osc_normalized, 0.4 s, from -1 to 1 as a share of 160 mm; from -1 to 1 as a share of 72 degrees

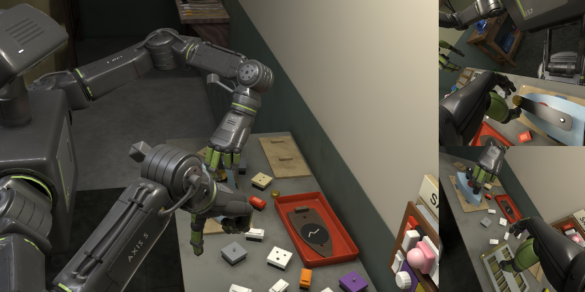R 378 -275 212, 0 0 -100, 82 57 0, 68, tips 15 5 125, 24 88 126, 6 89 126, -10 40 66, -21 39 59. L 439 17 138, 1 1 -100, 68 73 2, 36, tips 15 -21 124, 24 -73 125, 6 -73 125, -10 -41 63, -22 -39 57. Base. Camera 271 -856 782, 15 82 -55, 99 -16 3

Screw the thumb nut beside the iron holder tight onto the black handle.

[0.000, 0.000, 0.000, 0.000, 0.000, 0.000, -0.42, 0.000, 0.000, 0.000, 0.000, 0.000, 0.000, 0.000, 0.000, 0.000, 0.000, 0.000, 0.000, 0.000, 0.000, 0.000, -0.001, 0.002, 0.000, -0.003, -0.001, 0.597, 0.23, 0.000, 0.000, 0.000, 0.000, 0.000, 0.000, 0.000, 0.000, 0.000, 0.001, 0.002, 0.010, -0.003, 0.004, 0.009, 0.000, 0.000, 0.000]
